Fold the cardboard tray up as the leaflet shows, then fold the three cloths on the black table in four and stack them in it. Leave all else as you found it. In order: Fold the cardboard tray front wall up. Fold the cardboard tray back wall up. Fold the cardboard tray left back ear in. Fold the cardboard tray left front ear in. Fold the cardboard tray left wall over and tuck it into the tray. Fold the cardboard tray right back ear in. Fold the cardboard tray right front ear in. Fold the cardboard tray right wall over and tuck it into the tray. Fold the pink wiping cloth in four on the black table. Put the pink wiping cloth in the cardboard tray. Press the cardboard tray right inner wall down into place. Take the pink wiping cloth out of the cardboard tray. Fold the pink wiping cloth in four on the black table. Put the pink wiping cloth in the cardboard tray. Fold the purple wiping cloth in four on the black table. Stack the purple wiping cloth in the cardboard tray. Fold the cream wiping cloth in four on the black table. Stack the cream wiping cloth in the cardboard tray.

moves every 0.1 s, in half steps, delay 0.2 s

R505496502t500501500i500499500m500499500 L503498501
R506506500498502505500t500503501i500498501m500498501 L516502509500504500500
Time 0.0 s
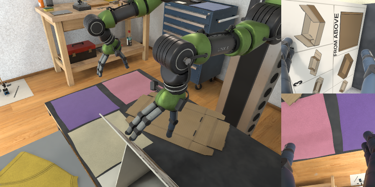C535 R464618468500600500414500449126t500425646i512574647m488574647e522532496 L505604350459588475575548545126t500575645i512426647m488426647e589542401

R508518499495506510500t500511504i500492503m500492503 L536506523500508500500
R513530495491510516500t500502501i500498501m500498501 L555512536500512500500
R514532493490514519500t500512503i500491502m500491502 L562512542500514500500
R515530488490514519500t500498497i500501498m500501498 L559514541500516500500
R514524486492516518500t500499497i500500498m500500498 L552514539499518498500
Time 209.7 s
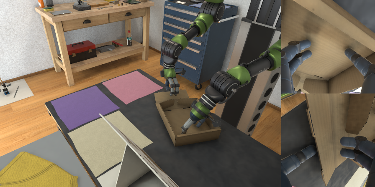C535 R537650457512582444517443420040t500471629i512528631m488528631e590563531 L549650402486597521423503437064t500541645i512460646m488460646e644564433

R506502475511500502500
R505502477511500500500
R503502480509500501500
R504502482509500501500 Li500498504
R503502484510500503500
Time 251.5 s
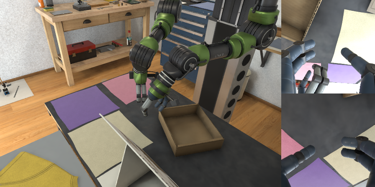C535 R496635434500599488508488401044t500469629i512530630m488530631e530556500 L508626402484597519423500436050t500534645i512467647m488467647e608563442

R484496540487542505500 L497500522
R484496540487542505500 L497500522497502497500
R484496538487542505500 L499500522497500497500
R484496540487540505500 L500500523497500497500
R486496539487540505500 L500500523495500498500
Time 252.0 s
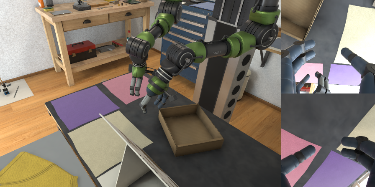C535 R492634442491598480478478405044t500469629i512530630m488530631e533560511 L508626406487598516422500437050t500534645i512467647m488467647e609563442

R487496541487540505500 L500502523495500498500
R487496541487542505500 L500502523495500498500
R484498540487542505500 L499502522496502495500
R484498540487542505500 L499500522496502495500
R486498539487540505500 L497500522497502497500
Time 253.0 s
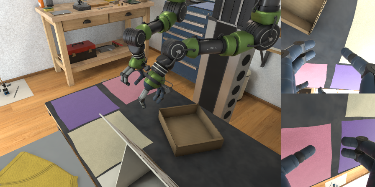C535 R485633458470592474430460440044t500469629i512530630m488530631e542563530 L507627416492599510422500438050t500534645i512467647m488467647e609563440

R484500538502542493500 L499502522497500497500
R484500540501542496500 L499502522497500497500
R487500541501542496500 L499500522495500498500
R487498541501542496500 L499500522494502496500
R487498541502542493500 L500500523
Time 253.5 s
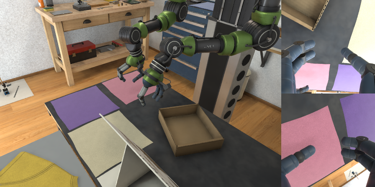C535 R481633467467593485414464465044t500469629i512530630m488530631e543564531 L507627420494600507421500438050t500534645i512467647m488467647e609563440

R486498539502542493500 L500500523497500497500
R485498541502542495500 L499500522497500497500
R485498541502542495500 L499502522495500498500
R485498541502542495500 L499502522496502495500
R487500541500540494500 L499502522497502497500
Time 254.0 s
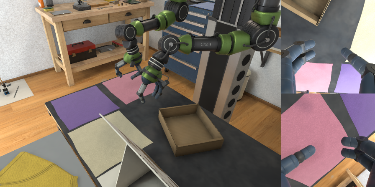C535 R477633475468595496405468494044t500469629i512530630m488530631e543564532 L506628425497600504421500439050t500534645i512467647m488467647e608563439

R485500541501540496500 L497500522497502497500
R486500539501540496500 L499500522495500498500
R491498529501528497500
R496498514501514497500
hold
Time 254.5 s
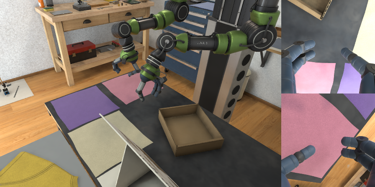C535 R474633484473596506407472523044t500469629i512530630m488530631e544564533 L506628429499600501421500439050t500534645i512467647m488467647e606563438

L503500501
hold
hold
R503500501
hold
hold
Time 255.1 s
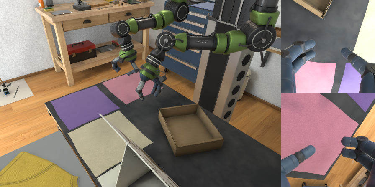C535 R473633486474596508408473528044t500469629i512530630m488530631e544564533 L506628430500600500421500439050t500534645i512467647m488467647e606563438

R502500499
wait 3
Ri500500501
Rt500494506i500505506m500505506
Rt500480514i500519514m500519514
Rt500466516i500534516m500534516
Rt500466510i500536509m500537509
Rt500478504i500524503
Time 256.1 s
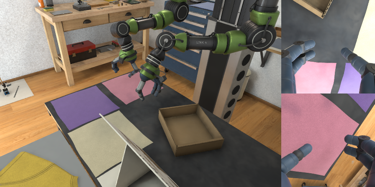C535 R473634486474596508408473528068t500457640i512542641m488542641e544564533 L506628430500600500421500439050t500534645i512467647m488467647e606563438

Rt500488499i500511499
Rt500494499
Rt500497499i500501500
R501500504500504500500t500501500i500499501m500499501 L501500504
R498500511497516499500t500506502i500495502m500495502 L500504517
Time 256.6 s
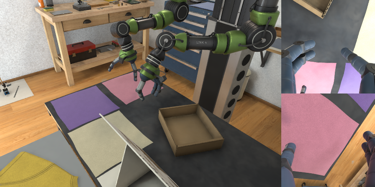C535 R473634486474596508408473528126t500425646i512573646m488574646e544564533 L506628430500600500421500439050t500534645i512467647m488467647e606563438

R495504521494530496500t500503500i500496500m500496500 L497508533
R491504529494540494500t500503500i500496500m500496500 L495512546
R491506533493544492500t500502499i500498499m500497499 L495514551
R488506532493544492500t500503499i500497499m500497499 L494514549
R490506531493544492500t500504499i500497499m500496499 L493514547
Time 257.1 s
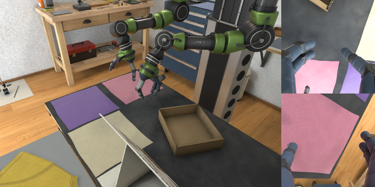C535 R472634490478597509414476544122t500430646i512569647m488569647e544564533 L505630435500600500421500439050t500534645i512467647m488467647e605563438

R489506529494544494500t500504500i500496500m500496500 L495514544
R491506529494544494500t500505501i500497501m500496501 L496514544
R493508528494544494500t500516502i500487502m500487502 L496512542
R494508525494544494500t500504500i500496500m500495500 L496512542
R494508524494544494500t500502499i500498499m500497499 L495512540
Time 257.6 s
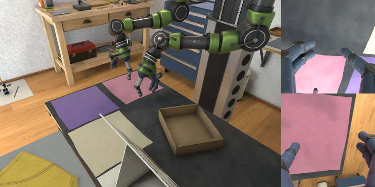C535 R470636496487599510432484571110t500436646i512563647m488563647e544564533 L503633445500600499421500439050t500534645i512467647m488467647e601564438

R495508521494544494500t500500499i500499499m500498499 L496514537
R495508521494544494500t500503499i500497499 L496514536
R496508518494544494500t500504500i500496500m500495500 L498514535
R498508518494546496500t500504500i500496500 L499512532
R501508515496546499500t500505500i500496500m500496500 L499512532
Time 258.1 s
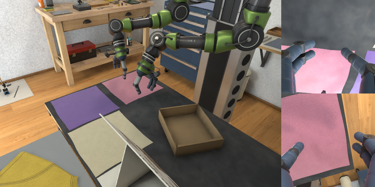C535 R468638501496600508459491591094t500444646i512556647m488555647e545564533 L502636454500600499421500439050t500534645i512467647m488467647e597563439

R501508515496546501500t500516500i500487501m500488501 L498512530
R503508514496546501500t500504500i500495500m500495500 L497512529
R501508515496546501500t500501500i500496500 L499512526
R501510515498544501500t500504499i500497499m500497499 L498512524
R501510515499546503500t500501500i500498500m500499500 L498512524
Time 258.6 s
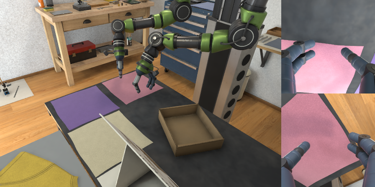C535 R468640504500600505492495600075t500454646i512547647m488545647e549563534 L501639460500600499421500439050t500534645i512467647m488467647e594563441

R500510513499546503500t500506500i500496500m500495500 L499512522
R502510512499546503500t500501500m500498500 L499512520
R504510511498544501500t500507500i500495500m500495500 L500512517
R504510511496544501500t500501500i500497500m500498500 L499512515
R502512512497546503500t500507499i500495499m500494499 L499512515
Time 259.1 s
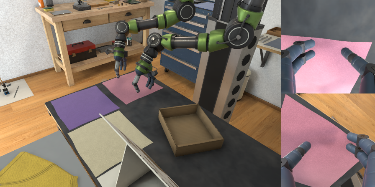C535 R468643507501600504526496596068t500458646i512543647m488542647e554563535 L500642465500600499421500439050t500534645i512467647m488467647e591563443

R503512509499546503500t500517497i500487498m500487498 L500512513
R503510508499546503500t500503500i500495500m500496500 L502510512
R502510506498546501500t500505500i500494500m500495500 L501510508
R502510506496546501500t500496501i500500501m500500501 L500510506
R503510503498546501500 L501512504
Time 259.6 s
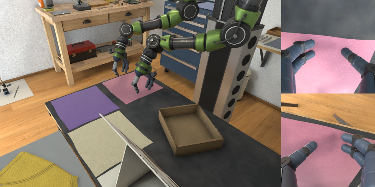C535 R468645509501600502557498582047t500469645i512533646m488533646e558562535 L500645468500600500421500439050t500534645i512467647m488467647e588563444

R503510503499542503500 L501512504
R503510501499530503500 L503510501
R503512501 L503510501
R502510499 L504510499
R502510499 L502510499
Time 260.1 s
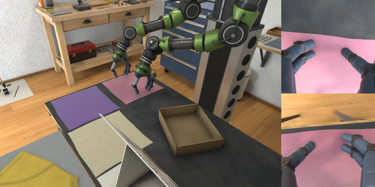C535 R468648510500600500579500562049t500467645i512533647m488533646e561562536 L500648469500600500421500439050t500534645i512467647m488467647e587562445

R502510499500500500500 L502510499
R503510501 L503510501
R503506501 L503506501
hold
L502500499
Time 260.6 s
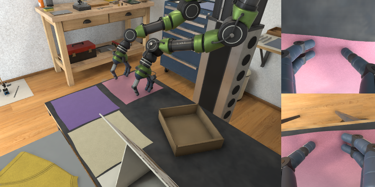C535 R468650510500600500579500561049t500467645i512533647m488533646e560562536 L500650469500600500421500439050t500534645i512467647m488467647e586562445

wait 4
R504498499
hold
hold
R502498499
hold
hold
L503500501
R502502499 L503504501
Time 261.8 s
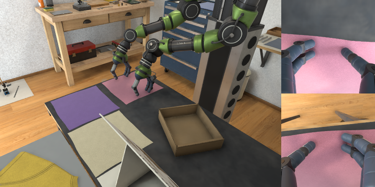C535 R468651510500600500579500561049t500467645i512533647m488533646e560562536 L500650469500600500421500439050t500534645i512467647m488467647e586562445

R502504499 L502506499
R502506499 L502508499
Lm500499500
L502506499500500500500
Li500499500
Rm500501500
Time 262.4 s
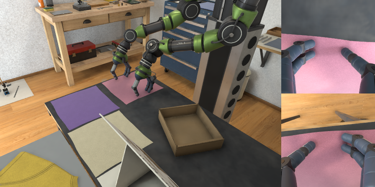C535 R468651510500600500579500561049t500467645i512533646m488533646e560562536 L500651469500600500421500439049t500534645i512467646m488468646e585562446

Rt500499501
L504504499i500500501
Rt500503500i500497500m500498500 Lt500497500i500502500m500502500
Rt500512498i500491499m500491499 Lt500488498i500509499m500509499
Rt500519495i500485497m500485497 Lt500480494i500515497m500515497
Rt500517495i500486497m500486497 L502504499t500481494i500515497m500515497
Rt500510497i500490498m500490498 L502504499t500488497i500511498m500511498
Rt500502501i500496501m500496501 Lt500498501i500504500m500504500
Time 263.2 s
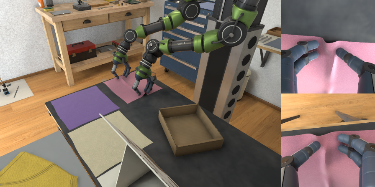C535 R468651510500600500579500561026t500480643i512524645m488523645e560562536 L500651469500600500421500439025t500520642i512477644m488477645e586562446

R503500501t500498503i500499502m500499502 L502502499t500503503i500501501m500501501
R503502501t500497503i500501502m500501502 L502504499t500504503i500498502m500499502
L502506499t500504503i500498502m500498502
R502506499m500501501 Li500497502
Rt500498501 Lt500503502
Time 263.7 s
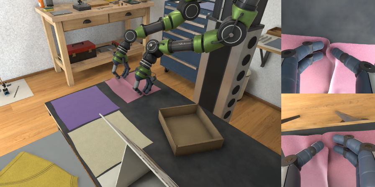C535 R468651510500600500579500561016t500483644i512517645m488517645e560562536 L500651469500600500421500439014t500515642i512483644m488484644e585562446

Rm500502501 Lt500504502
R502504499t500497501i500503501m500503501 L502506499t500505502i500497502m500497502
Rt500494502i500505502m500506502 Lt500508502i500494502m500494502
Rt500490502i500508502m500509502 Lt500511502i500491502m500491502
Rt500490502i500509502m500509502 L504506499t500511502i500491502m500490502
Rt500490501i500509501m500509501 L504506499t500510501i500491501m500490501
Rt500492500i500508501m500508501 L504506499t500509501i500492501m500491501
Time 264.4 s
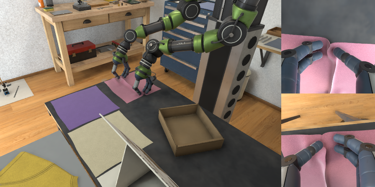C535 R468651510500600500579500561022t500480645i512519645m488519646e560562536 L499651469500600500421500439021t500519644i512481645m488481645e585562446

Rt500493500i500507501m500507501 L504506499t500507501i500492501
R503506501i500506501m500506501 Lt500505501m500494501
Rt500504499i500499500m500499500 Lt500497500i500501500m500501500
Rt500517496i500489498m500489498 Lt500484496i500512498m500512498
R504504501t500528490i500480494m500480494 Lt500473490i500521494m500521494
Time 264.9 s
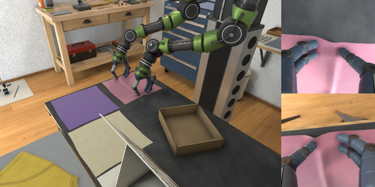C535 R468651510500600500579500561040t500469645i512526646m488526646e560562536 L499651469500600500421500439040t500529645i512473646m488472646e585562446

Rt500528488i500478493m500477493 L504504499t500472487i500523492m500524492
R502502499t500519492i500483495m500483495 Lt500481492i500517495m500517495
R502502499t500506500i500492499m500492499 L500500500t500495500i500507499m500507499
Rt500498504i500498502m500499502 L502504499t500503504i500501502m500501502
R503504501t500495505i500501503m500502503 L503506501t500505505i500499502m500499502
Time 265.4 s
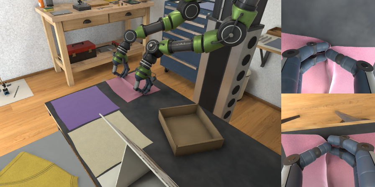C535 R468652510500600500579500561000t500497636i512508641m488506641e560562536 L500652469500600500421500439000t500504636i512492641m488492641e586562446

Rt500494505i500502503m500503503 L503508501t500506504i500498502m500498502
Rt500494504i500503502m500504503 Lt500506504i500497503m500497503
Ri500504502 L502508499t500505503i500496503m500495503
R502506499t500496502i500504502 Lt500505503i500495503
Rt500495502i500504502m500505502 L502508499t500505503i500494503m500494503
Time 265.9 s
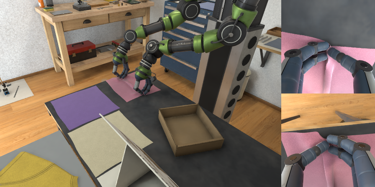C535 R468652510500600500579500561000t500493642i512507644m488506643e560562536 L500652469500600500421500439000t500508641i512493643m488493643e585562446

Rt500491503i500508502m500508502 L504506499t500508503i500492503m500492503
Rt500488504i500512503m500512503 Lt500511503i500489503m500489503
R503506501t500487504i500512503m500513503 Lt500511503i500489503m500489503
R504506501t500487503i500512502m500513503 L504508499t500511502i500489502m500489502
R504506501t500488503i500510502m500511503 L504508499t500510502i500489502m500490502
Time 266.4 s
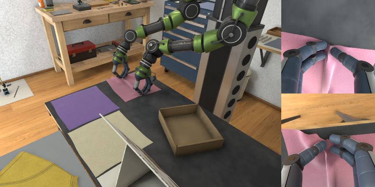C535 R468651510500600500579501561007t500488643i512513645m488512645e560562536 L499651469500600500421500439010t500514644i512488645m488487645e585562446

Rt500489502i500509501m500510502 Lt500509502i500490502m500491502
Rt500490502i500507501m500509502 L504506499t500508502i500491502m500492502
Rt500501500i500499500m500501500 Lt500498500i500500501m500500501
R502506499t500511497i500491498m500493498 Lt500486495i500511497m500510497
Rt500521492i500482495m500484495 Lt500475488i500519493m500519493
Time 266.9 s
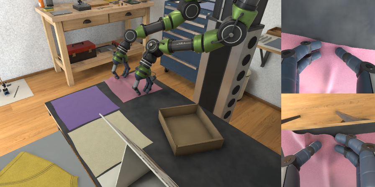C535 R468651510500600499579500561025t500479645i512522646m488519646e560562536 L499651469500600500421500439026t500522645i512479646m488479646e585562446

R502504499t500527486i500477491m500479491 Lt500473486i500522491m500522491
Rt500520489i500482493m500482493 Lt500482491i500516494m500516494
R502500499t500511495i500489496m500489496 L502500499t500491498i500509498m500509498
R503502501t500505499i500494499m500493499 L504502499t500495499i500506499m500506499
Rt500502501i500497500m500496500 L504506499t500498501i500503500m500503500
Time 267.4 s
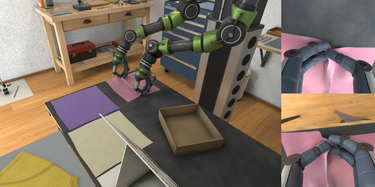C535 R468652510500600500579500561000t500495639i512509643m488509643e560562536 L499652469500600500421500439000t500504638i512493642m488493642e585562446

R504504501t500499502i500499501m500499501 Lt500501502i500501501m500501501
Rt500497503i500501501m500500501 Lt500503503i500499502m500499502
R502506499t500496503m500501501 Lt500504503i500498502m500498502
Ri500502501m500502501 Lt500504503i500497502
R502506499t500496502m500502502 Lt500504502m500497502
Rt500495502i500503502m500504502 L504506499t500505502i500495502m500495502
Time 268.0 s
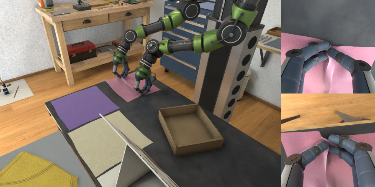C535 R468652510500600500579500561000t500492642i512509644m488508644e560562536 L500652469500600500421500439000t500507642i512493644m488493644e585562446

Rt500496502m500503502 Lt500507503i500494503m500495503
R502504499t500502500i500498500m500499500 Lt500507504m500494504
Rt500508497i500494498m500494498 Lt500506503m500494503
Rt500509496i500493498 L504508499t500500501i500500501m500499501
Rt500515492i500488495m500488495 L504508499t500493497i500506498m500505498
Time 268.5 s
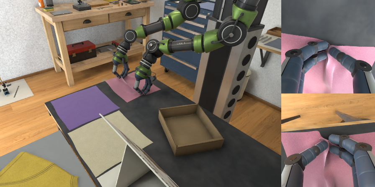C535 R468651510500600500579500561000t500492643i512509645m488508644e560562536 L499651469500600500421500439002t500510644i512491645m488491645e585562446

R503506501t500517491i500487494m500487494 Lt500486494i500510496m500510496
Rt500521487i500483492m500483492 L504506499t500480489i500516493m500516493
R503504501t500522486i500483491m500482491 Lt500478486i500518491m500518491
Lt500478486
Rt500522486
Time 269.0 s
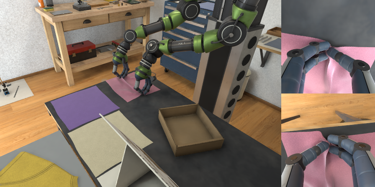C535 R468652510500600500579500561000t500493642i512507644m488507644e560562536 L500651469500600500421500439000t500506642i512495644m488494644e585562446

Ri500483492 L502506499
hold
R502504499
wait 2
R503498501 L504498499
R504488501 L504490499
R504480501 L503480497
R503472501 L502472499
